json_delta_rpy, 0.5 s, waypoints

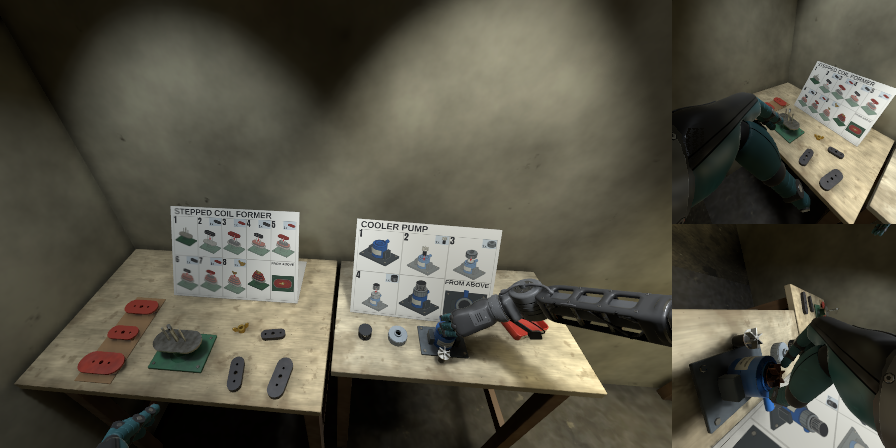R 400 -577 84, 54 -11 -83, 21 98 1, 20, tips 15 23 125, 15 70 125, 6 44 75, -10 40 66. L 460 38 330, 26 -57 -78, -93 -36 -4, 96, tips 15 12 123, 21 -106 124, 4 -106 125, -13 -107 122. Base. Camera 228 -53 799, 62 -48 -62, -61 -79 0

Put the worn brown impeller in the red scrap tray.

{"right": {"position": {"x": 0.1, "y": 0.0, "z": 0.2}, "grip": 0.08, "thumb": {"thumb_x": -0.4, "thumb_y": 7.2, "thumb_z": 0.1}, "index": {"index_x": 0.1, "index_y": -9.0, "index_z": 0.1}, "middle": {"middle_x": 0.0, "middle_y": -0.4, "middle_z": -0.1}, "ring": {"ring_x": 0.0, "ring_y": 0.0, "ring_z": -0.1}}, "left": {"position": {"x": 0.1, "y": 0.1, "z": 0.0}}}
